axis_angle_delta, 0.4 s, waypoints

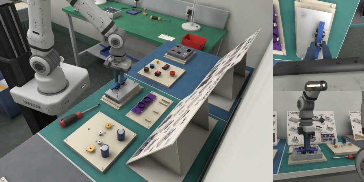R 426 78 76, 0 0 -100, -100 0 0, 18. Camera 790 -610 671, -28 71 -65, 92 39 3

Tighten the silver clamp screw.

position: 0.0 0.0 -0.1; rotation: 0.00 0.00 1.00 11.5; gripper: 0.0
